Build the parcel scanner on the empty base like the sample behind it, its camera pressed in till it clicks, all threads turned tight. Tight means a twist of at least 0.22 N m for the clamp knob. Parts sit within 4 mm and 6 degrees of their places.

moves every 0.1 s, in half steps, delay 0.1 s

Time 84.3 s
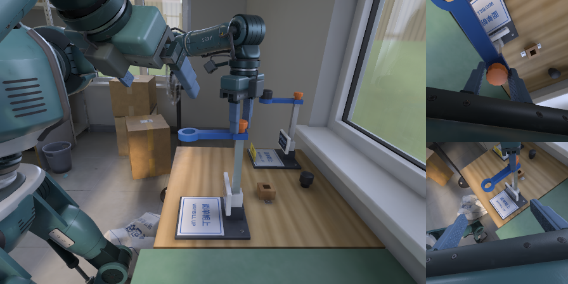C523 R476520342528567568592503460110e440533253 L514552386502600500564499577041e464510442

L500500500498408501500
L500500500498398501500
L500500500496398501500
L500500500496398499500
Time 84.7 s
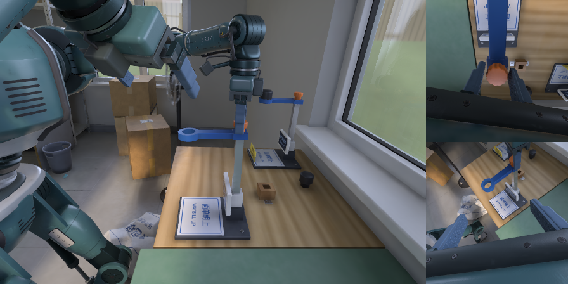C523 R476520342528567568592503460110e440533253 L514552386502600500510500600041e464510442

L500500500498398501500e498492501
L500500500498398501500
L500498500496398501500
L501500502496398501500
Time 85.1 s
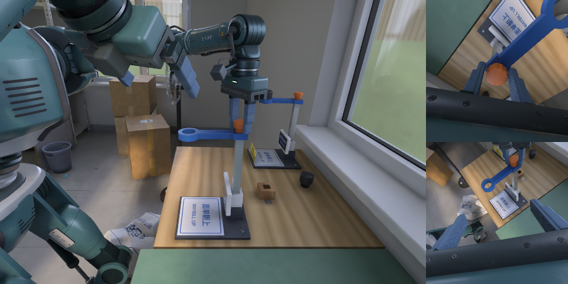C523 R476520342528567568592503460110e440533253 L514552386502600500438502578041e464509442

L500500500498396501500
L500500500498398501500
L500500500498398501500
L500500500496398501500
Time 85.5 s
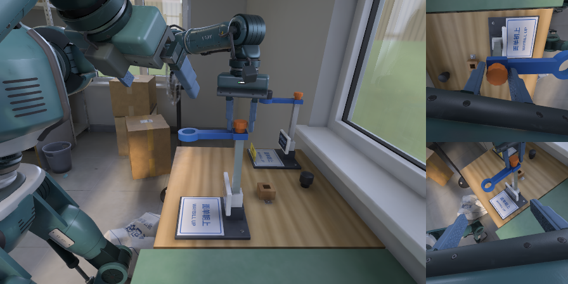C523 R476520342528567568592503460110e440533253 L514552386502600500401502513041e464508442

L499500498496398499500
L500500500498398499500
L500500500498398501500
L500500500496398501500
